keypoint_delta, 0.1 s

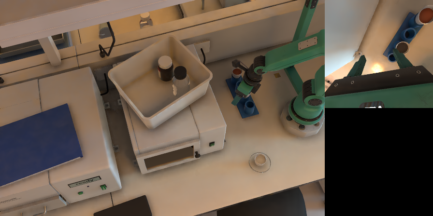R 218 1325 837, -25 97 4, 54 11 84, 78. Camera 1478, -7 86 51, 100 8 0

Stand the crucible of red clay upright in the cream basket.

R518497572474494539509495511
